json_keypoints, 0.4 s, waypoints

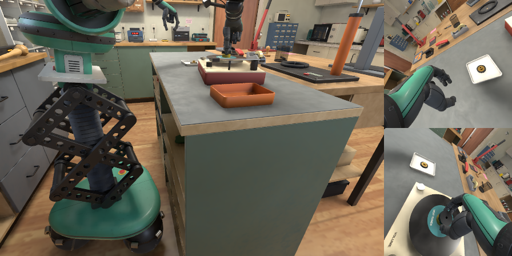R 579 -143 967, 0 0 -100, 65 76 0, 33, tips 16 21 124, 24 69 125, 6 69 126, -10 42 57, -22 41 51. L 500 298 1048, -1 0 -100, -100 0 1, 35, tips 15 -22 124, 24 -72 125, 6 -72 125, -10 -40 66, -21 -39 60. Base. Camera 18 -861 1057, 42 78 -47, 88 -47 1
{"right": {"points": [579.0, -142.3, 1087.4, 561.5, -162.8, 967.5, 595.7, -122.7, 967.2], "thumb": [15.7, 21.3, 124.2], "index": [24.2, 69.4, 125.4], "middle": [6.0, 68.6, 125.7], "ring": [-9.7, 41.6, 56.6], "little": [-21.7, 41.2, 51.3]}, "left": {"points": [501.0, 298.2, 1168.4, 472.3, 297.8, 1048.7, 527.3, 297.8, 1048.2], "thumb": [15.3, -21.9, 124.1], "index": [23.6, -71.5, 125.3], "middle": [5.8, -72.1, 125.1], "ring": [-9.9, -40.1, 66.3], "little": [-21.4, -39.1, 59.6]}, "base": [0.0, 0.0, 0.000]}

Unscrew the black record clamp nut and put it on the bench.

{"right": {"points": [578.8, -143.7, 1085.8, 580.0, -163.3, 965.9, 574.6, -126.0, 965.7], "thumb": [16.4, 48.5, 116.3], "index": [21.7, 54.0, 121.9], "middle": [5.2, 51.7, 118.7], "ring": [-9.8, 41.5, 56.4], "little": [-21.2, 41.0, 51.5]}, "left": {"points": [501.0, 297.7, 1168.7, 472.2, 297.4, 1049.0, 527.3, 297.4, 1048.4], "thumb": [15.4, -21.7, 124.1], "index": [23.5, -71.3, 125.4], "middle": [5.8, -72.3, 125.2], "ring": [-9.9, -40.1, 66.5], "little": [-21.1, -38.9, 60.1]}}
